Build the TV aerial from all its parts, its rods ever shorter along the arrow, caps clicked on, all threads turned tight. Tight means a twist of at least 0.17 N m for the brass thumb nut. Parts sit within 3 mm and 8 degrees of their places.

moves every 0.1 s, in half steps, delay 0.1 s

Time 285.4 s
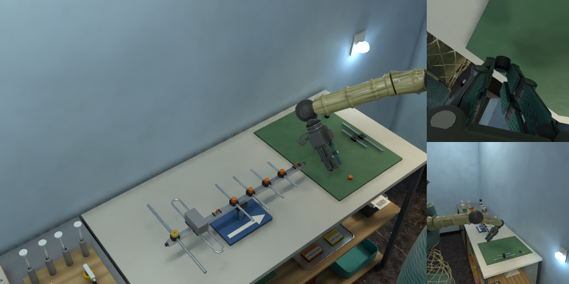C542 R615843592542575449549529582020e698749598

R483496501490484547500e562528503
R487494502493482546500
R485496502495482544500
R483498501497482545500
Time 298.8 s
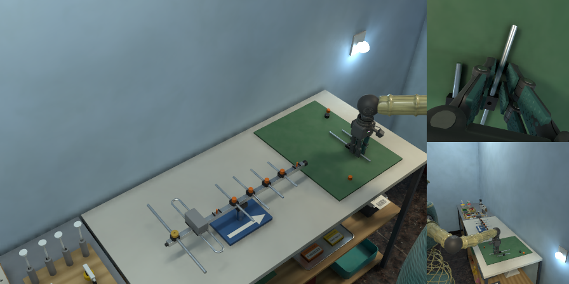C542 R648856625500600500420500440020e759773585

R501490498
R501470498
R494452505500500500516
R482444520
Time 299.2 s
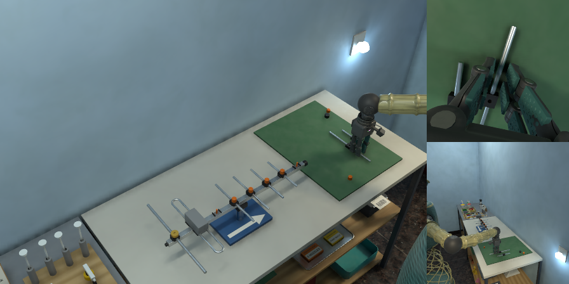C542 R648852626500600500420500440020e760772585

R472454533
R470478539
R476498531
R487502515
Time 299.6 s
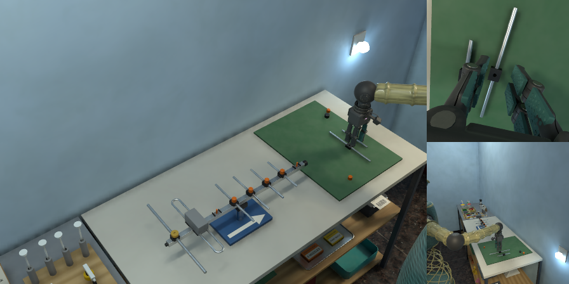C542 R642845633500600499420499440036e753769588

hold
hold
hold
hold
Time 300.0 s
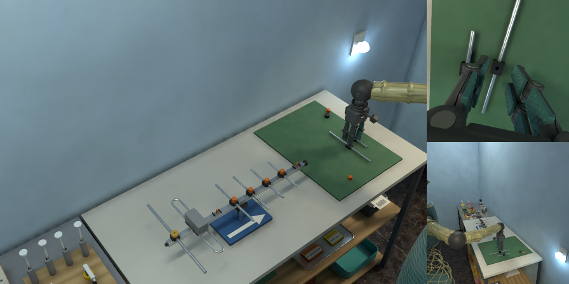C542 R641845634500600500420500440036e752768589

hold
R499498498
hold
R499498498
R499498498
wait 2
R500510500e502512501
R500526500e495512503
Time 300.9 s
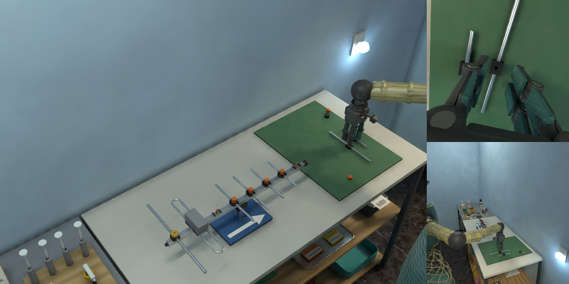C542 R641845634500600500420500440036e752769589

R500534500
R500530500
R500528500
R501526498
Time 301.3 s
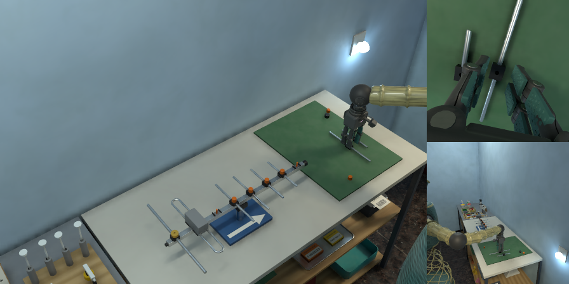C542 R641852634500600500420500440036e751770589

R501516498
hold
hold
R498498499502500501464
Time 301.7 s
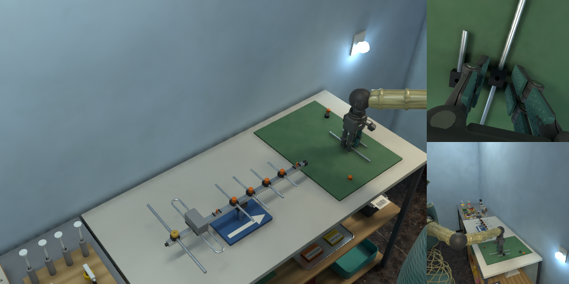C542 R642855634500600499420500440036e751771589

hold
hold
hold
hold
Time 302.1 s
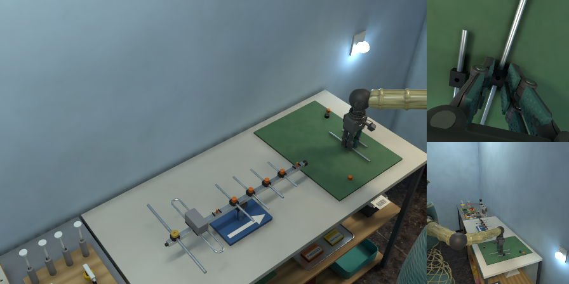C542 R641855634500600500420500440021e751771589

hold
R499478498
R493458494
R474448476
R452450457
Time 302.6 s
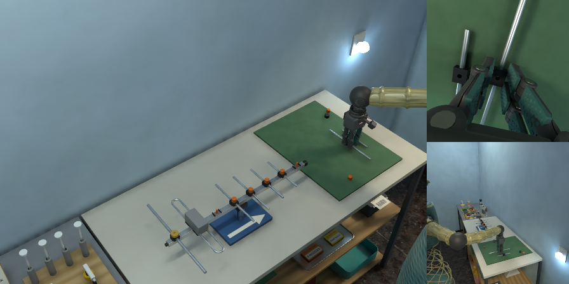C542 R640850633499600500420500440021e751769589

R433456443e460482515
R425460434e453484518
R423462434e444482519
R423462434e442480519
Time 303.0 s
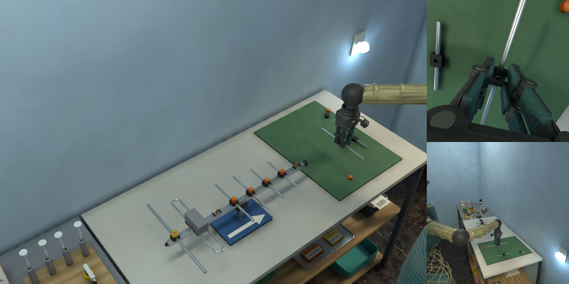C542 R626840620500600501420500440021e741765593

R423464434
R422464431
R422462433
R423462434e428474512
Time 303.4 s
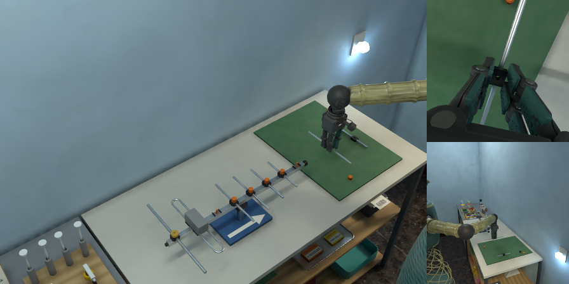C542 R609832606500600500420500440021e727758596

R425464434e428478510
R423464434e425474507
R422466431e424470505
R422468431e422472502
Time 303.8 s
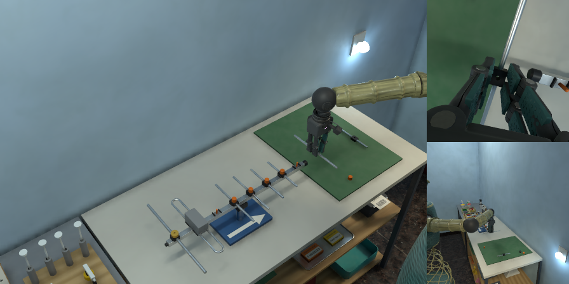C542 R592824591500600500420500440021e710753598

R422468431500498500500e416476501
R422472433
R420478431
R421478429e414476489
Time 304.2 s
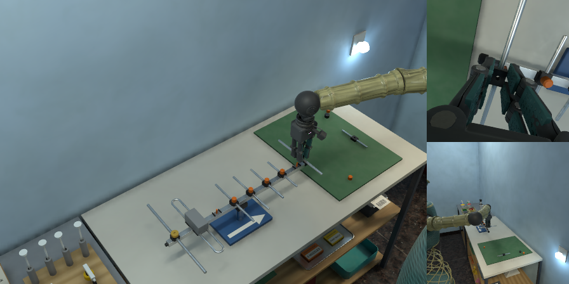C542 R575818576501600500421501439021e690746597

R420480431e412484487
R420484431e411486484
R418488430e410486480
R419490428e409486476
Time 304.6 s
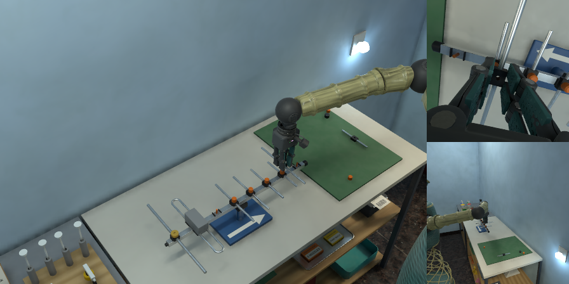C542 R557814560501600500421501439021e669742593

R421494429e408488471
R420494431e411492470
R420498431e410496465
R419500428e411498462
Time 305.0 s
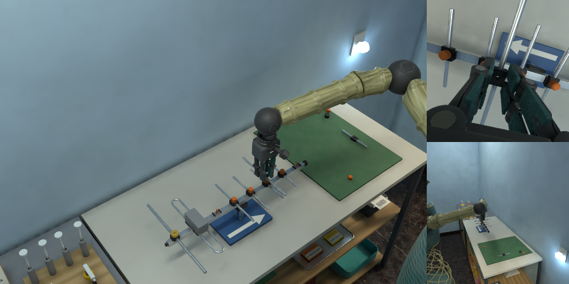C542 R539813545501600500421501439021e649740586

R419498428e412498458
R421498429e413500454
R422500431e416500451
R425500434e423502450
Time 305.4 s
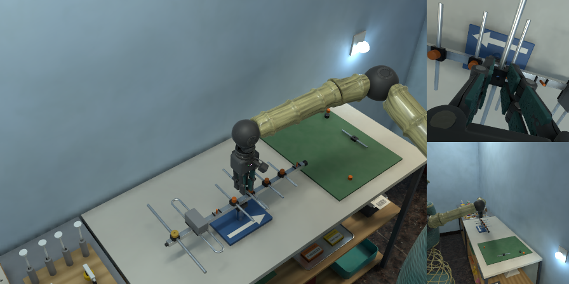C542 R522813529501600500421501439021e629740576

R440498447e443504460
R461500464
R480498484499498502500
R495498496
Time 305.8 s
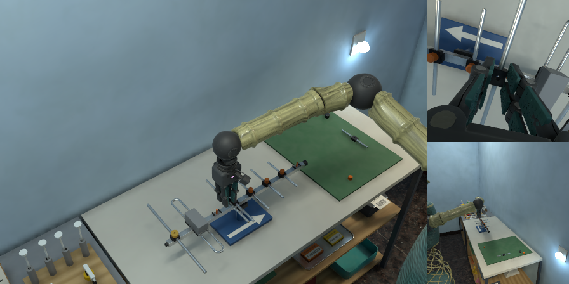C542 R510813518501600500421501439021e619741568

hold
hold
hold
hold
hold
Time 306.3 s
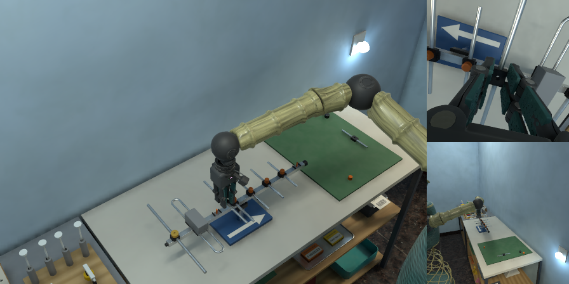C542 R510813518500600500421500439021e619741569

R501500502
hold
hold
hold
R485512500
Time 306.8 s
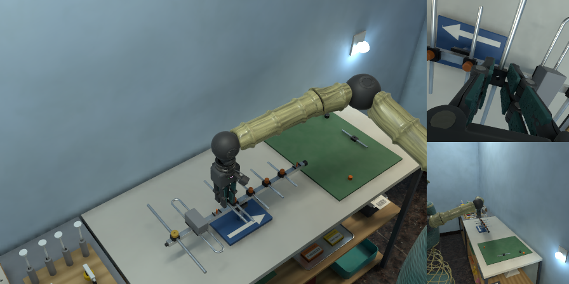C542 R510813519500600500421500439021e619741569

R472526502
R468536503501500502500
R475538501
R487530502e487520496
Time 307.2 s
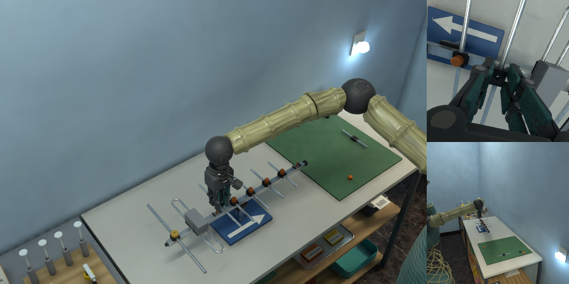C542 R504820519500600500421500439021e614744566

R496520501e495520503
R498518499e498512501
R500520500e499510502
R500522500
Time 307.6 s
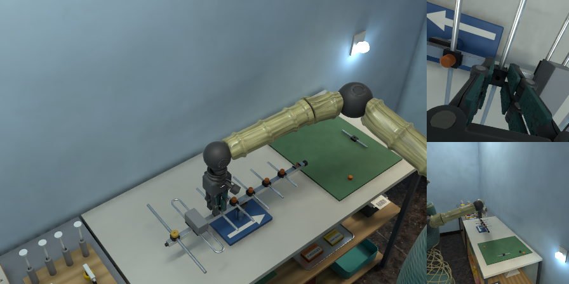C542 R503825520499600500421500439021e614748567

R500522500
R500514500
hold
hold
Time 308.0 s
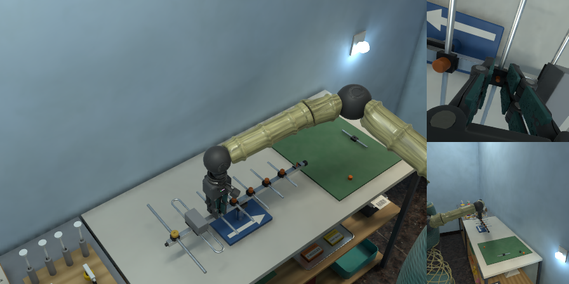C542 R503828520499600500421499438021e613749567

R501500498500500500514
hold
hold
R500500500
R500496500
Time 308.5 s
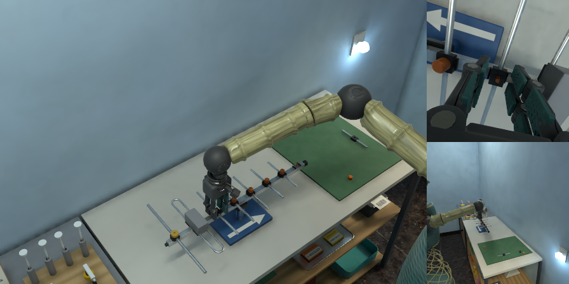C542 R503828519499600500421499438035e613749567

R500476500
R503454503e506478500
R524442519e528474517
R549446539e553472534
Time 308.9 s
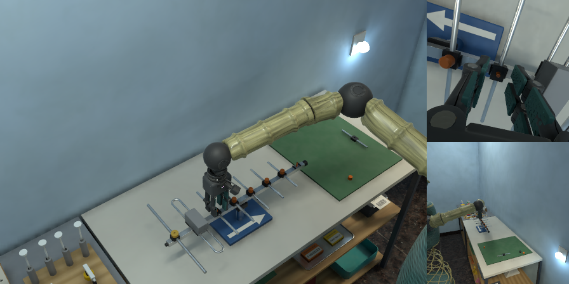C542 R504821520499600500421499438035e616745568

R568466559e571480548
R580488569e582494555
R583500572e588498555
R583502572e588496549
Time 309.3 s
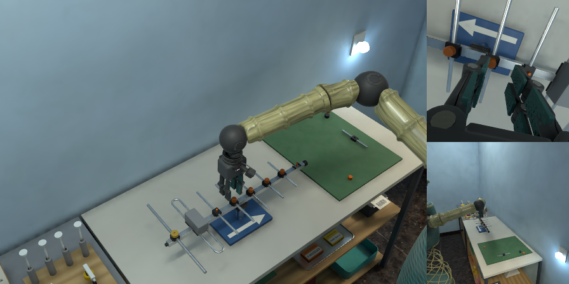C542 R520815534499600500421499438035e634742580

R584500570e589498545
R584500570e592506543
R583502572e591508539
R583502572e590506533
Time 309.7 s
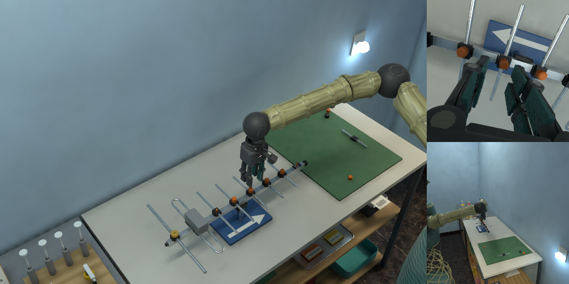C542 R538816550498600500421499438035e655743589

R584502570e592506529
R584504570e592512527
R582508570e591512523
R581510572e591514518
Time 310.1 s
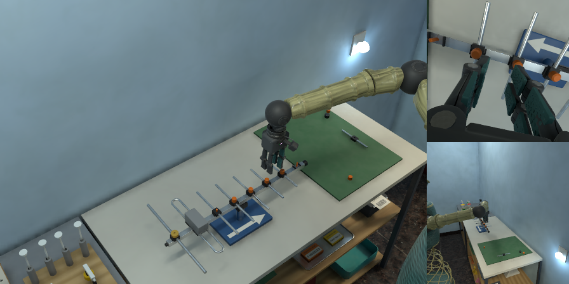C542 R557816566498600500421499439035e677745596

R582512570e590516514
R582514568e588520511
R584518570501502498500e585524508
R582518570e584522504
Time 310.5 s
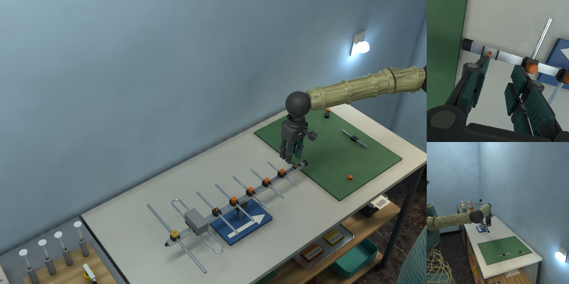C542 R575819582499600500421499439035e697749598

R580522567e581524501
R580522567501500498500e580524498
R582526570e576524495
R580528569e575524493
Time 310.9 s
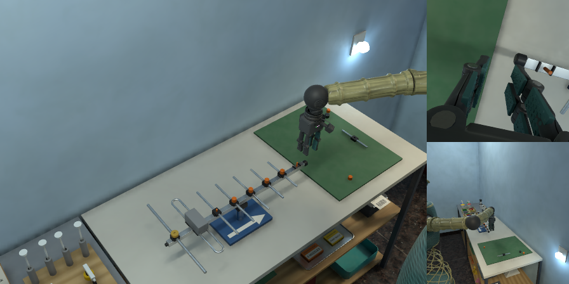C542 R593824597499600500421500439035e716755598

R580526567e574526490
R580528567e568524489
R580528567e568528487
R578528567
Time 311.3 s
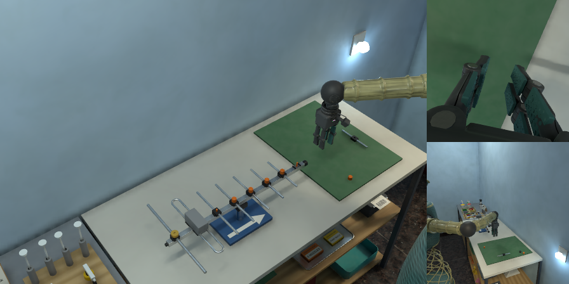C542 R611831613499600500421500439035e732761595

R578528567
R578526567
R580528567
R580528567501500498500e549526483
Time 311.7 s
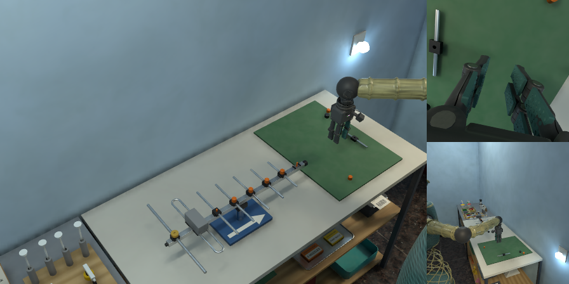C542 R629837628499600500421500439035e745765591

R580528567
R575528564
R559520548500500500500
R540512533
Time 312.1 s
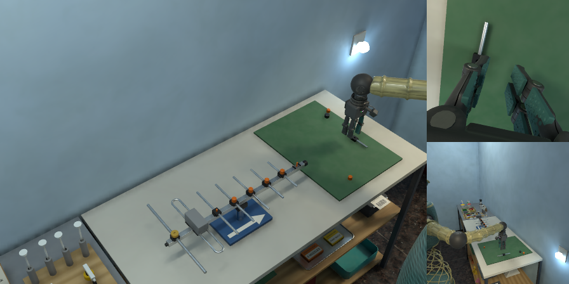C542 R646844643500600500421500439035e753769588

R518504516
hold
hold
hold
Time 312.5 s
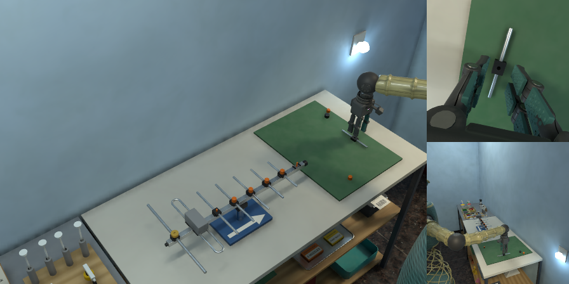C542 R650845647500600500421499439035e754770588

hold
hold
R497498495
R497498495
